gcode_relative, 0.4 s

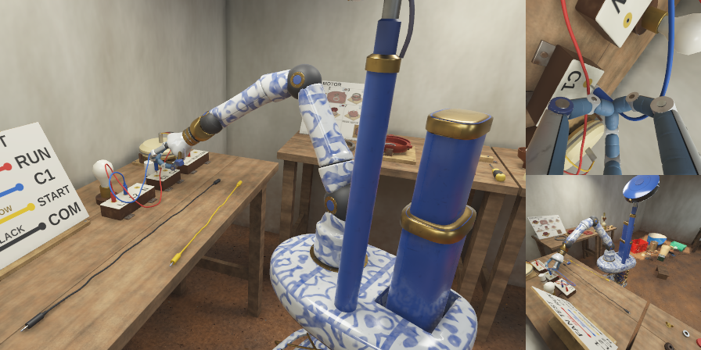R 686 193 97, 66 46 -59, 49 33 80, 0, tips 0 -8 130, 8 2 134, -8 2 134. Base. Camera -370 763 542, 64 -66 -39, -71 -70 3

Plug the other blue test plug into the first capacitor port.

G91 G1 X-0.8 Y-0.2 Z-3.1 A0.1 B-0.5 C0.0 S0.0
